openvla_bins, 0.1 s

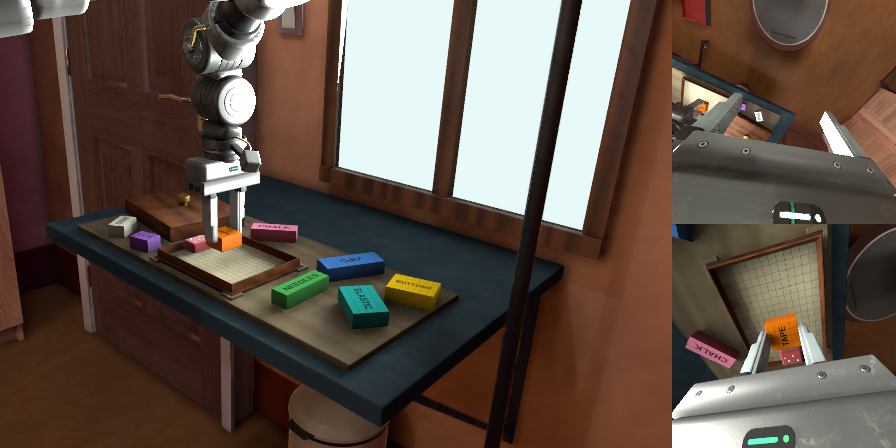R -179 10 936, -6 94 34, -64 22 -74, 39. L -519 -239 779, -5 94 34, -90 -19 38, 110. Camera 407, 5 -94 -34

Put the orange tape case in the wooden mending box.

128 131 129 128 128 128 85 128 128 128 128 128 128 255
